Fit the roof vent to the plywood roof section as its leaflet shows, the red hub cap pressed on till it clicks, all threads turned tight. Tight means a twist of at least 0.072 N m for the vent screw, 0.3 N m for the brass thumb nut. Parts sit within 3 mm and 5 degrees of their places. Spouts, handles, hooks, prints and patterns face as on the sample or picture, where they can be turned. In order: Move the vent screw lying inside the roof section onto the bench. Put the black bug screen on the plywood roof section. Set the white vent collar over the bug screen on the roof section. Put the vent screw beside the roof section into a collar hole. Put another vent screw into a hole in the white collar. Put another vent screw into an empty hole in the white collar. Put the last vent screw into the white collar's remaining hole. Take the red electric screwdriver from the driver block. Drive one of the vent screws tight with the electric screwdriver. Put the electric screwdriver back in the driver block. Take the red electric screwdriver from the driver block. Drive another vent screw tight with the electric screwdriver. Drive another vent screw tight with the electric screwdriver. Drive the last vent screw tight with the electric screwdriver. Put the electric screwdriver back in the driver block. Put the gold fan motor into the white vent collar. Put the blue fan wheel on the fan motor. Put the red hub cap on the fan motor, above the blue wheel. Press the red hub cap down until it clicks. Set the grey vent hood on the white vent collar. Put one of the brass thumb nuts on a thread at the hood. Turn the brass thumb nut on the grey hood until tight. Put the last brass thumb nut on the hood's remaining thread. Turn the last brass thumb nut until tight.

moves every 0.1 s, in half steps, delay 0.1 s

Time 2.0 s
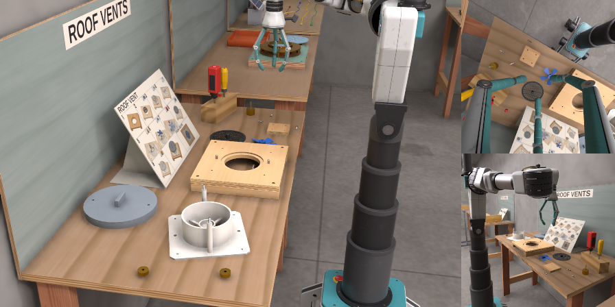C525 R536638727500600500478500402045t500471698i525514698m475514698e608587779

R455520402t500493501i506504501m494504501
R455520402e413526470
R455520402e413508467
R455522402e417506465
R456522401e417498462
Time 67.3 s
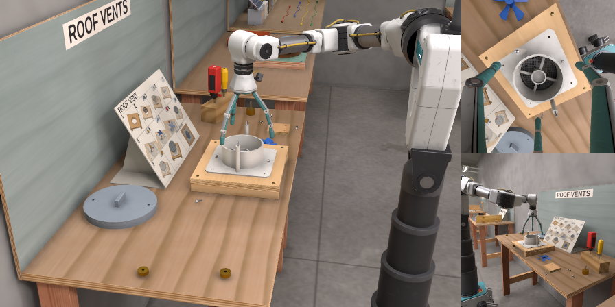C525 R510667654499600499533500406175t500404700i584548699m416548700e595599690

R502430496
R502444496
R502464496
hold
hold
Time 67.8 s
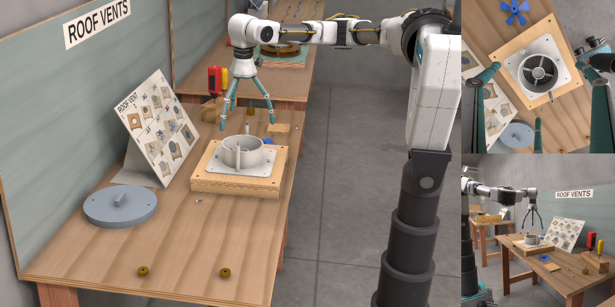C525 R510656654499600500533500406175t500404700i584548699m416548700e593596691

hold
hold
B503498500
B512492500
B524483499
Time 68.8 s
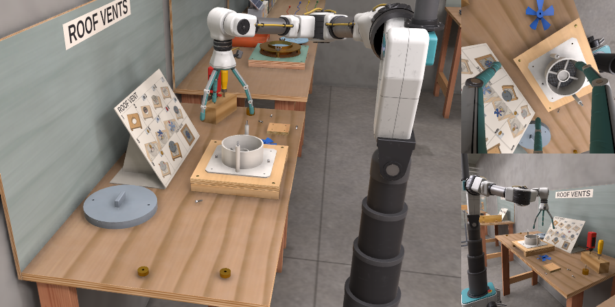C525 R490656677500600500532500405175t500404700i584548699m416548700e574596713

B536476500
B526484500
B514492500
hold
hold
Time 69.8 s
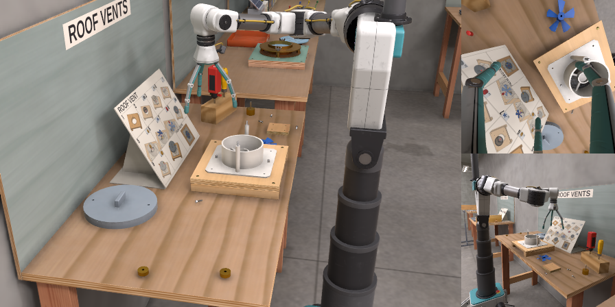C525 R480656687500600500533500405175t500404700i584548699m416548700e564596723

hold
hold
hold
R500504480500488500500t500503500i497498500m503498500
R499512461500474500500t500509500i492496500m508496500
R497518442502462499500t500512500i490494500m510495500
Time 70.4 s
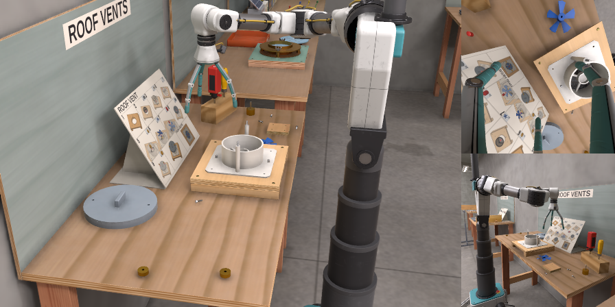C525 R480656687500600500534500406175t500405700i583548700m417548700e564596723

R496522434502456499500t500511500i490494500m509495500
R496522431502454499500t500511500i490494500m509495500
R498524430502452499500t500511500i490495500m509495500
R498524430502452499500t500511500i490495500m509495500
R496524431500452497500t500511500i490494500m509495500
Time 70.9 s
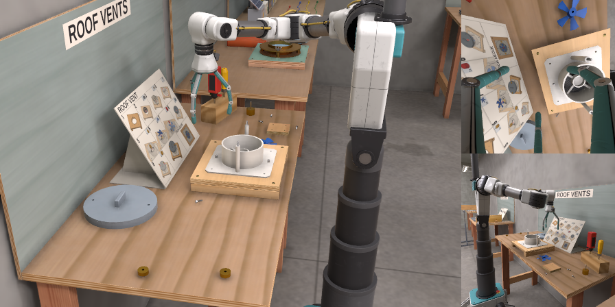C525 R479661673501600501562500422136t500426700i564537700m435538700e556600718

R496524431500452497500t500511500i490494500m509494500
R496524431500452497500t500511500i490494500m509494500
R495524429500452500500t500511500i490494500m509494500
R495524429500452500500t500511500i490494500m509495500
R498524430500452497500t500512500i490494500m510495500
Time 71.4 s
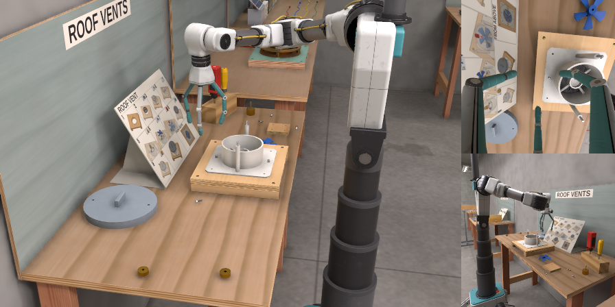C525 R478667660502600502585499447100t500445700i548528700m449529700e548604713

R498524430500452497500t500512498i490494497m510495499
R496524431500452497500t500512487i490494487m510494498
R496524431500452497500t500512476i490494477m510494486
R495524429500454497500t500512472i490494473m510494478
R496524428499452496500t500511482i491495482m510494472
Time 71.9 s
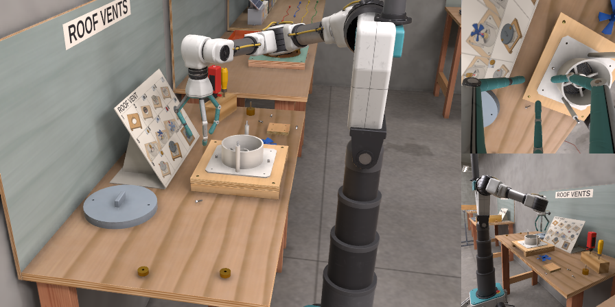C525 R477672647503600503597498475061t500464685i531518686m465520695e542606707

R495524429499452496500t500510493i491495492m509495482
R496524431501452494500t500509499i492496498m508495492
R496524431502454496500t500511500i490495500m508495499
R498524430502454496500t500505500i495497500m510494500
R495524429499452496500t500504500i496497500m505497500
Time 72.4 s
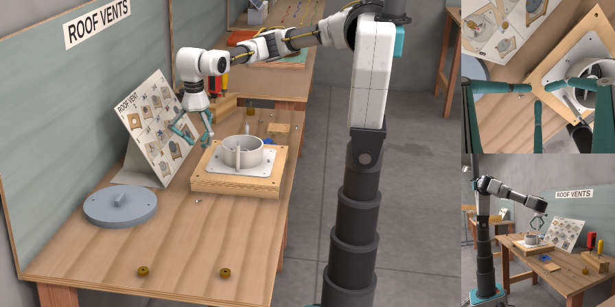C525 R476677632506600505599494511023t500484668i514509668m482510668e532610696

R496524431501452494500t500501499i499499499m501500499
R496524431501452494500t500506497i494497497m504498497
R498526430501452494500t500501500i499500500m502499500
R496526428501452494500
R498526430501452494500
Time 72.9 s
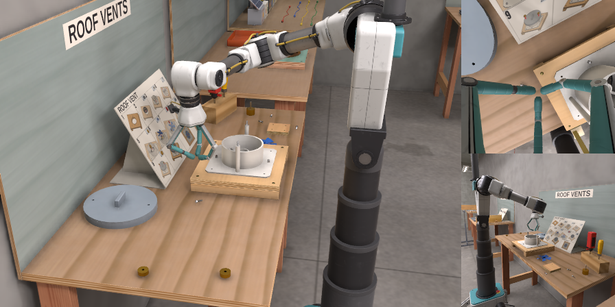C525 R475682620508599507591490540011t500488666i510506666m488507666e525611687

R496528431501454494500
R498534437501458494500
R496548448501466494500
R498562464504476495500
R499564478504486495500
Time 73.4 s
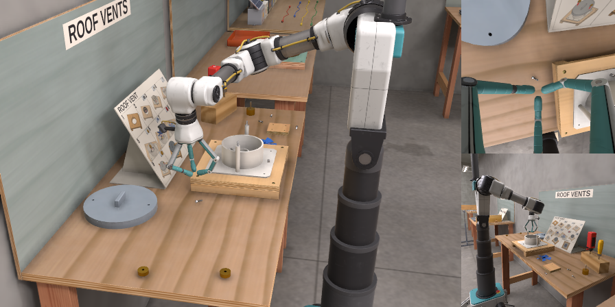C525 R474691607510599511573485567014t500486667i512507667m488507668e519614673

R502556489
R501536494
hold
hold
hold
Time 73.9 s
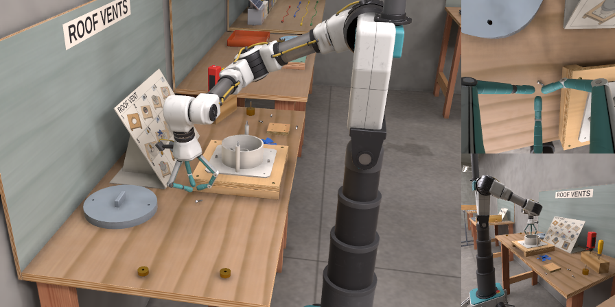C525 R474699605511599513569483570014t500486667i512507667m488507668e519617670

hold
R504516502
R506534505
R507552510502500499500
R507558510
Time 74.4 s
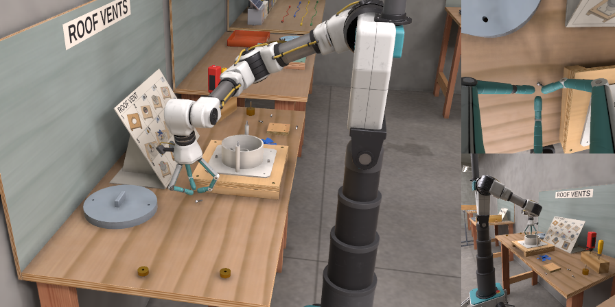C525 R474704606512598513569483570014t500486667i512507667m488507668e520619670

R506550505
R507538502
R504520499501500502500
R503510500
hold
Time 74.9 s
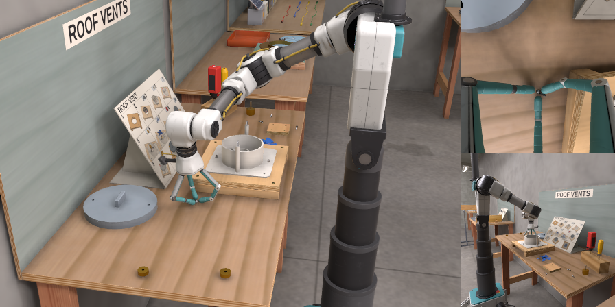C525 R475711607512598514569482570014t500486667i512507667m488507668e521622669

R502500499
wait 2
Rt500505500i496497500m504497500
hold
R502500499t500505500i496497500m505497500
Rt500505500i496498500m505498500
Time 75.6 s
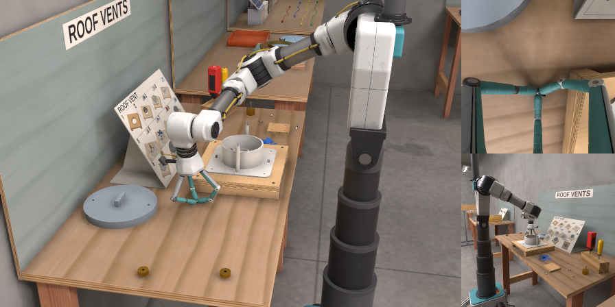C525 R475712607511598514569482570005t500492667i508504667m492504668e521622669

Rt500505500i499500500m501500500
Rt500501499i498499499m503499498
Rt500501498i497498498m503498497
Rt500500498
hold
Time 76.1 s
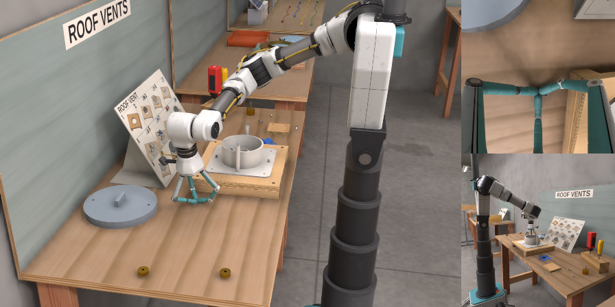C525 R475712607511598514569482570003t500493667i507504667m493504667e521622669

Ri497499498
hold
hold
R495498494491480504500
R490500490482460509500
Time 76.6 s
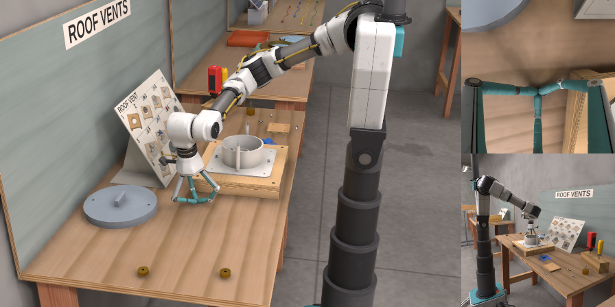C525 R475712607511599513568483571003t500493667i507504667m493504667e521622670

R490500490475448513500
R490500490476446515500e500454550
R495500494482458513500e485434541
Re482442523
hold
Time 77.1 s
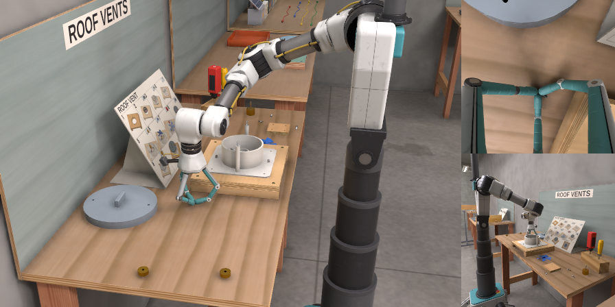C525 R472712605500600502544498590003t500493667i507504667m493504667e522617677

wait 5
R502500499
hold
hold
R502500499i498499500m502499500
Rt500501500i499500500m501500500
Rt500499500i501500500m499500500
Rt500498500i502501500m498501500
Rt500498500i502501500m498501500
Rt500497500i503501500m497501500
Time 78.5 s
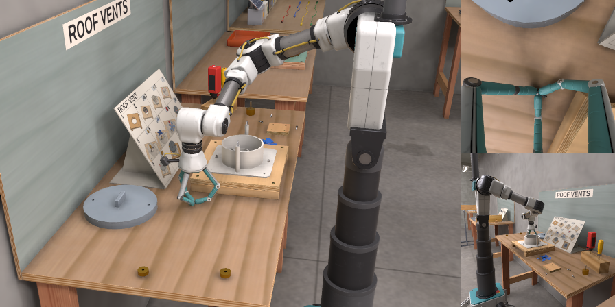C525 R472713605500600500542500591006t500491667i508505667m491505667e521613678

Rt500496500i502501500m497501500
Rt500496500i502501500m498501500
hold
Rt500498501
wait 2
R500498497
R500496497
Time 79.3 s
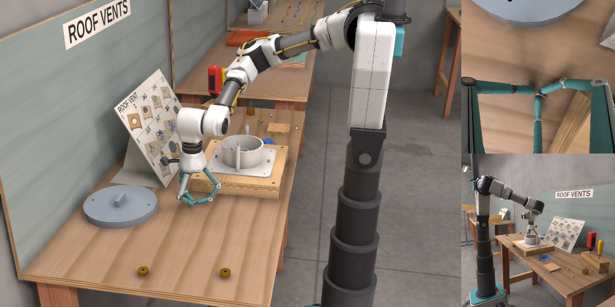C525 R472713605500600500542500591014t500486667i511506667m488506667e521613678

Rt500500501
hold
R502498496t500501500
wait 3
Rt500505500i496498500m504498500
hold
Rt500505500m504498500
Rt500505500i496498500m504498500
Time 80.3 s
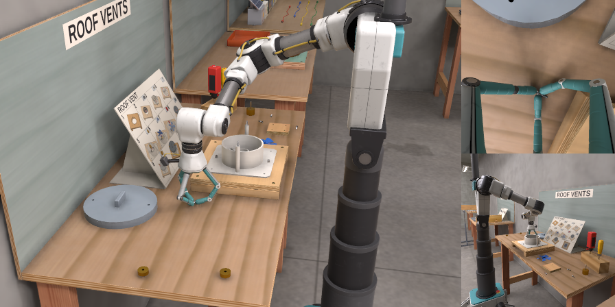C525 R472712605500600500542500591006t500491667i508505667m491505667e521613678

Rt500501500i499500500m501500500
R502502499t500502498i497498498m503498498
Rt500504496i495496496m506496495
Rt500506496i494496496m507496495
R502502499t500505497
Rm506496497
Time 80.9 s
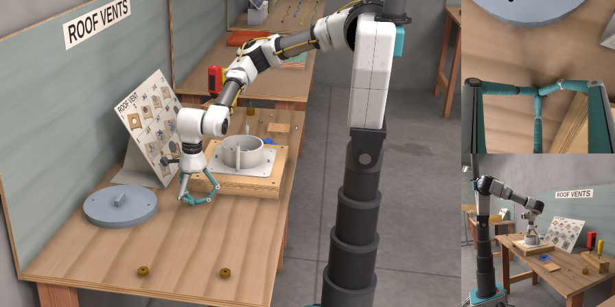C525 R472713605500600500542500591002t500493666i507504666m493504666e521613678

R502502499
hold
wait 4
R502492499
R502484499
R502466499500506500500
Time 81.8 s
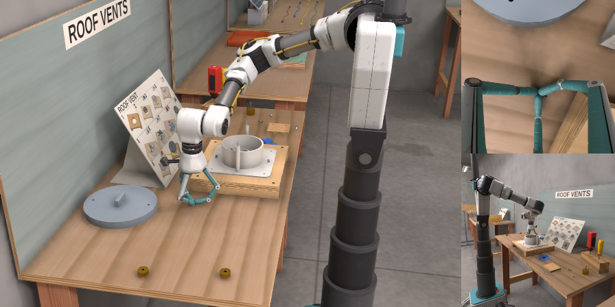C525 R472713605500600501542500591002t500493666i507504666m493504666e521613678

R500452497500514500500
R500450497500538500500
R502456499500560500500
R507458510504580502500
R511458522508590501500
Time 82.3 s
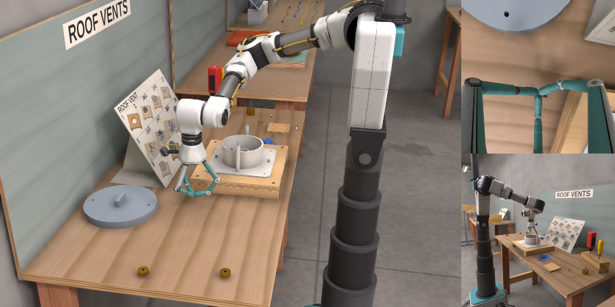C525 R472705605500600500557500582002t500493666i507504666m493504666e521611680

R517464533512596503500
R517472537514602505500
R521478539514604505500
R520480540515606504500
R518482541518606507500
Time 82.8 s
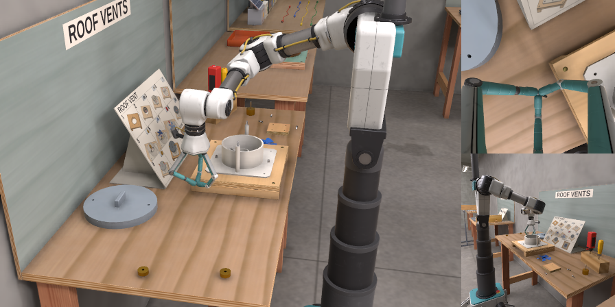C525 R475699612500600507596498529002t500493666i507504666m493504666e523612683

R517484540519606509500
R519484539522606513500
R519484539525604517500
R520484537529602519500e498504494
R519486536533600521500e478470491
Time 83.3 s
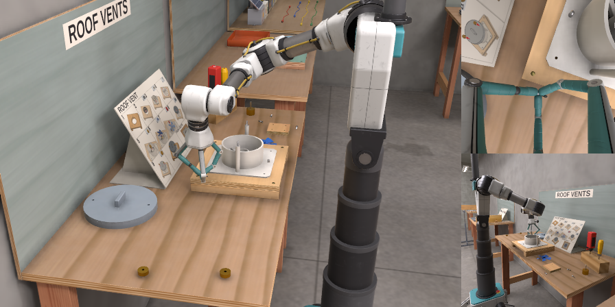C525 R479695622503598521587507451002t500493666i507504666m493504666e526616684

R518484534537600523500e459432485
R518486534541598525500e447408475
R517486537545596527500e440398460
R516486538546596528500e443402450
R514486539547594527500e449416441
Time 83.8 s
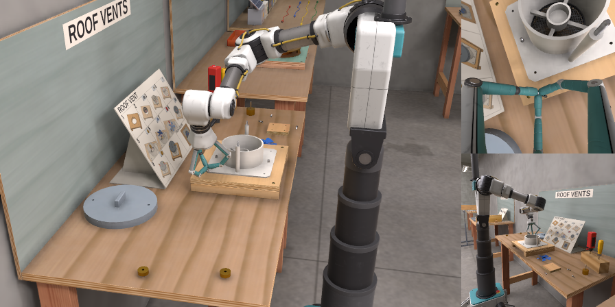C525 R483693631509590542535537414002t500493666i507504666m493504666e516600678

R513486538547592527500e456426438
R512488533543584525500e468450447
R510490530540572520500e474466447
R510500527537552513500e478482447
R511508524537534503500e480500435
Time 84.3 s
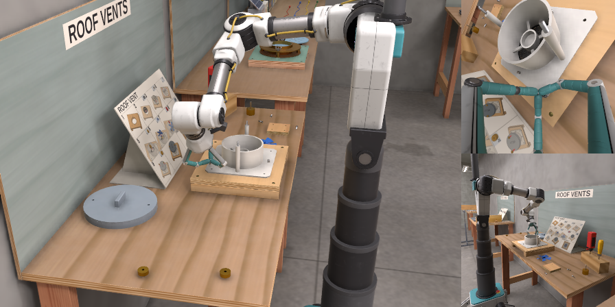C525 R487690640525577558477563426002t500493666i507504666m493504666e508590666

R511514519534516495500
R511516514528506491500
R507512510520502493500
hold
hold
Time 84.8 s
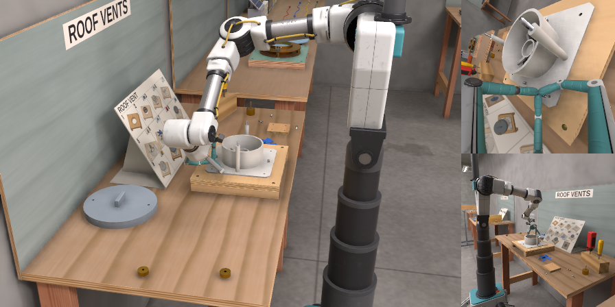C525 R489692644533564569472577442002t500493666i507504666m493504666e506593657

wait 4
R502498496
hold
Rm505496498
R500498497
hold
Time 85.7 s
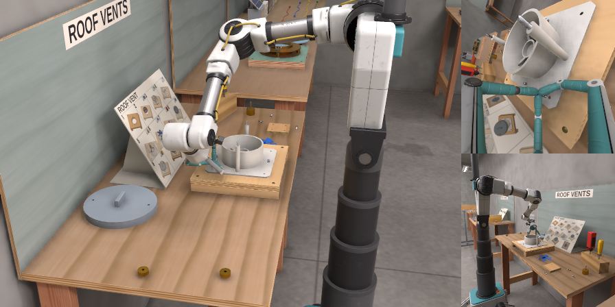C525 R489692644534563570472578444002t500493666i507504666m493504666e506593656

hold
hold
R501502494496498501500
R501504492492496499500t500503498m504496498
Ri495497497m503497498
R502500496496498501500t500503499
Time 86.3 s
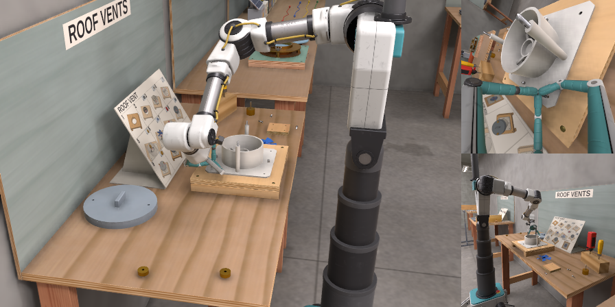C525 R489693643533565569473576441002t500492666i506504666m493503666e507593657

R502502499i496498498m503497499
R501504502m503498499
R501506502i497498498
R500504503t500503498
R500504500
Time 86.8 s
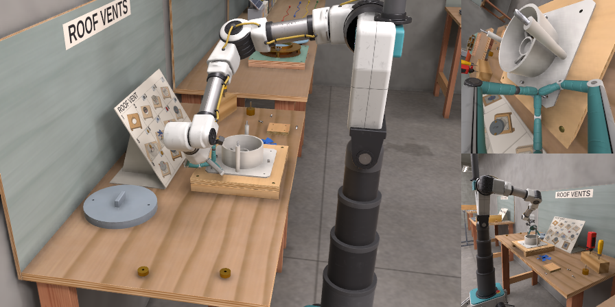C525 R488694644533565568473576440003t500492667i506504666m493503667e507594657

R500504497
hold
hold
R502500496500500500500
R501500494
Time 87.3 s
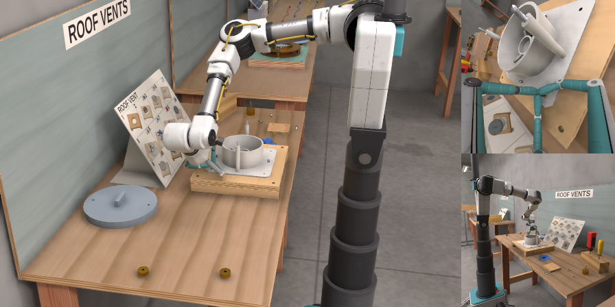C525 R488695644533566568473575440003t500492667i507503666m493503667e507594657

R498500491492500503500
R497498490488500507500
R498496491
R500496493492500503500
hold
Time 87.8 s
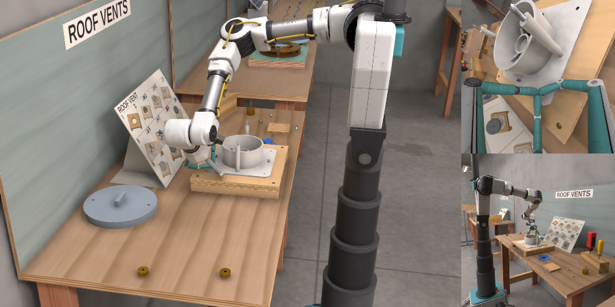C525 R488695642531570564471571436003t500493666i507503666m492503668e507593660

hold
hold
hold
R499498496488500507500m504498497
R498498491474500515500
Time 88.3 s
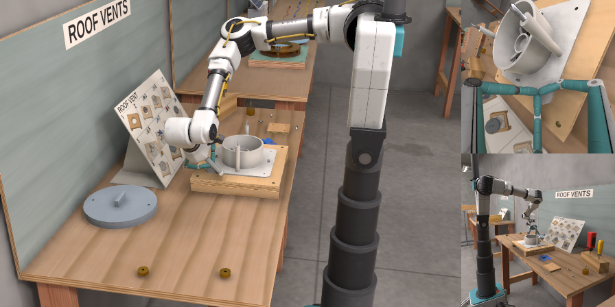C525 R487695642530572563471570434003t500493666i507503666m492503667e507593661

R497498490461500519500
R499498488455500521500e532474593
R495498486454500522500e537478594
R494500485457500522500e541484589
R495502484469500515500
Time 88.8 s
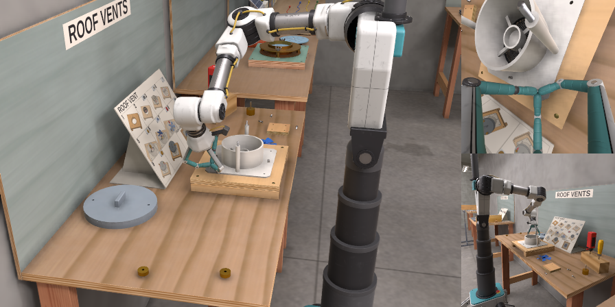C525 R486696639520588542464547419003t500491666i507503666m493502666e512588676

R496504485
R498506487
R497502490
Ri499500500m502500499
Ri499500500
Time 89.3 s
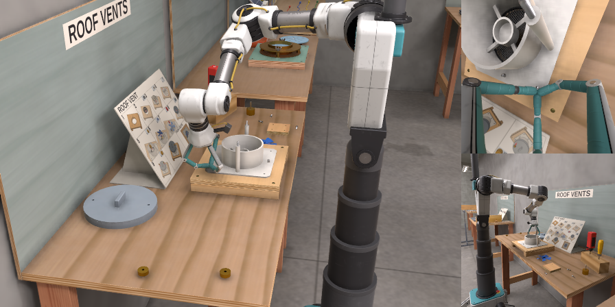C525 R485696637515593533461536415001t500491667i505502665m494502666e516587683

hold
R501500492m502500499
hold
R500498497
hold
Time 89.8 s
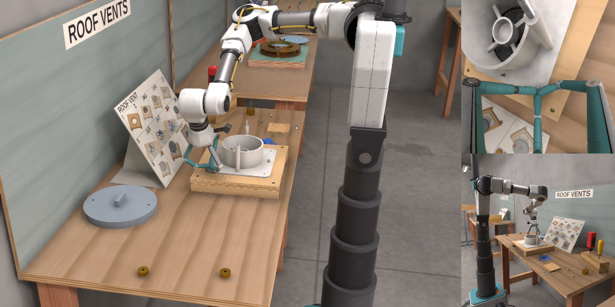C525 R485696637515593532461536415001t500491667i505502665m495502666e516587683

hold
hold
hold
hold
hold
